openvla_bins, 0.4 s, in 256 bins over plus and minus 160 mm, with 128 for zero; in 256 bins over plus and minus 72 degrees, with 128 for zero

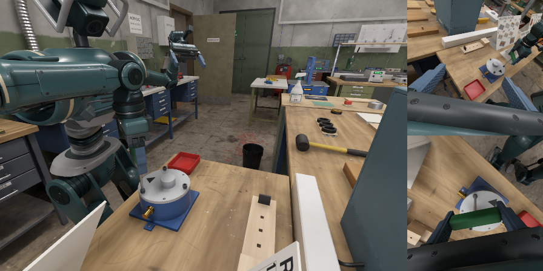R -168 64 487, 0 92 40, -51 -34 79, 79. L -55 -295 787, 33 78 -53, -90 10 -42, 110. Base. Camera 443, 0 -91 -40

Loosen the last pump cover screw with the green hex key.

128 123 126 127 185 152 162 128 128 128 128 128 128 255 128 128 128
